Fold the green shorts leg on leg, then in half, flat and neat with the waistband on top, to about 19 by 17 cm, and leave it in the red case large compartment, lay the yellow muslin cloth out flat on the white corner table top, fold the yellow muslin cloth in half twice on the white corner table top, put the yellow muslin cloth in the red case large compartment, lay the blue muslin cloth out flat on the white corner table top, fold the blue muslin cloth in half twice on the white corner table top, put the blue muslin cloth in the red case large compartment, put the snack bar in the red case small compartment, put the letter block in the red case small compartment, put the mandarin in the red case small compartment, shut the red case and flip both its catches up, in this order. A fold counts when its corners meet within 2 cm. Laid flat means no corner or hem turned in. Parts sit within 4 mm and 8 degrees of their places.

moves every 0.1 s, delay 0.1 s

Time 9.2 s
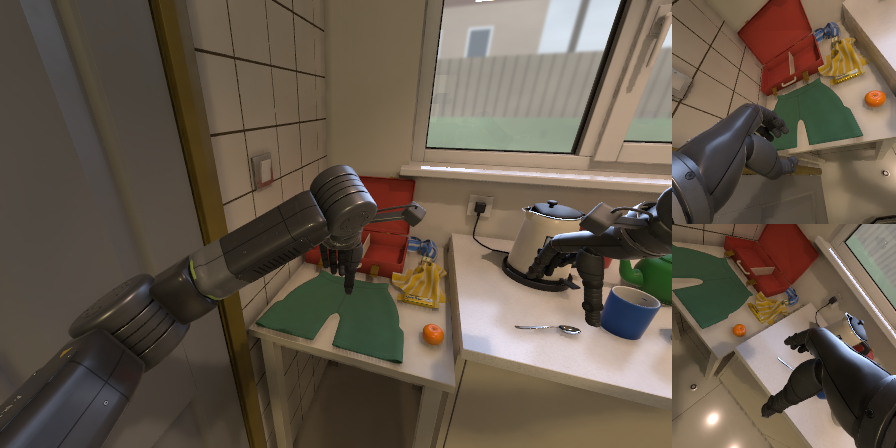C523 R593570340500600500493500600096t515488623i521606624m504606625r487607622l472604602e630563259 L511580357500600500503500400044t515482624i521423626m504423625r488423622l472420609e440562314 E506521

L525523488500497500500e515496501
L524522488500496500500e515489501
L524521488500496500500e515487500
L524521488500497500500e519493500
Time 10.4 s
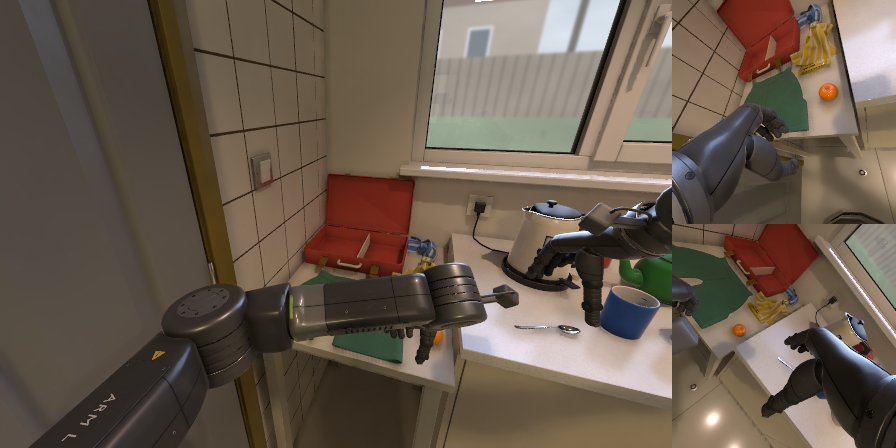C523 R593571340500600500493500600096t515488623i521606624m504606625r487607622l472604602e629564260 L539606345500600499516499401045t515483624i521423625m504423625r488423622l472421609e464563312 E506521

L505504497e508493498
L502501498
hold
hold
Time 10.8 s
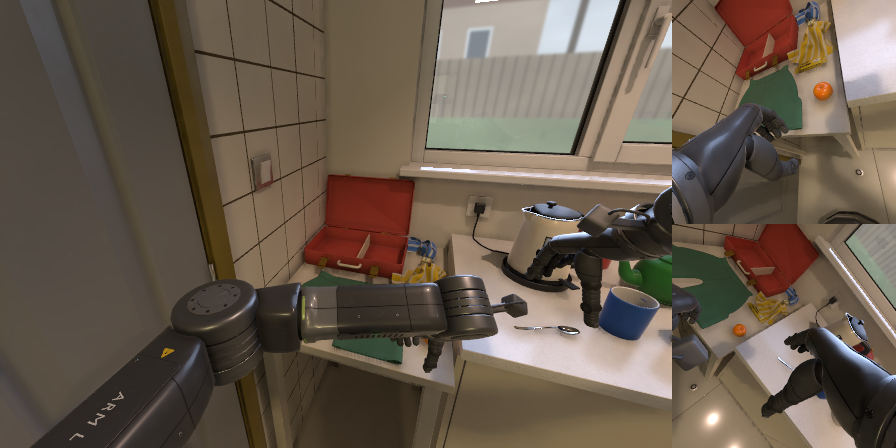C523 R593571341500600500493500600096t515488623i521606624m504606625r487607622l472604602e629564260 L541608345501600499517499401045t515483624i521423625m504423625r488423622l472421609e466562312 E506521

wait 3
L497498498
L497497498
hold
hold
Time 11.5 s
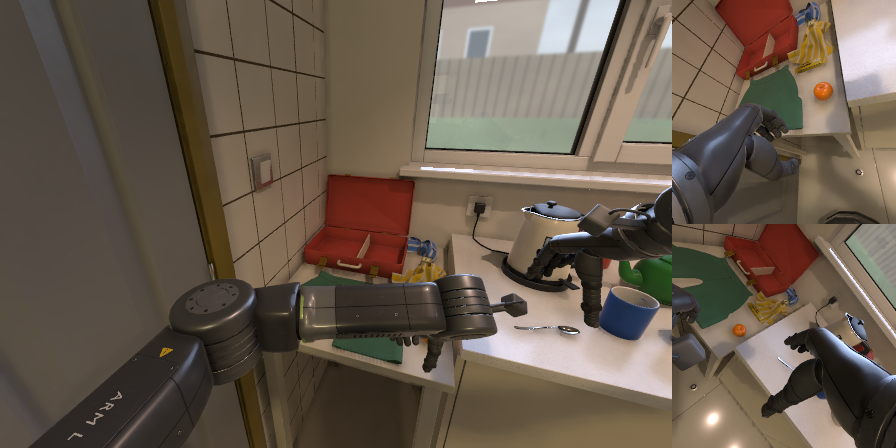C523 R593571341500600500493500600096t515488623i521606624m504606625r487607622l472604602e629564260 L541608344501600499517499401045t515483624i521423625m504423625r488423622l472421609e465562312 E506521

hold
B501499502
B503496510
B506492521
B510488534
